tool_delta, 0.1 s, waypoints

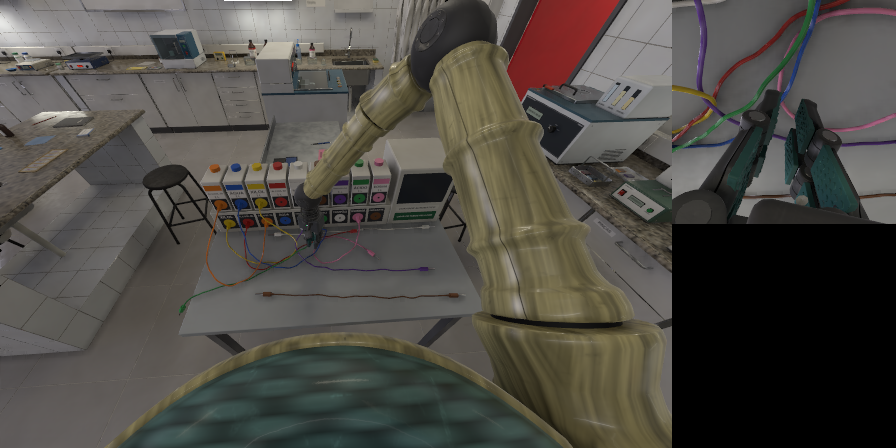R -86 692 542, 1 100 1, 94 0 -35, 16. Camera 777, 0 74 67, 100 0 0

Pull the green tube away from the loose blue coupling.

R511503541501499508500
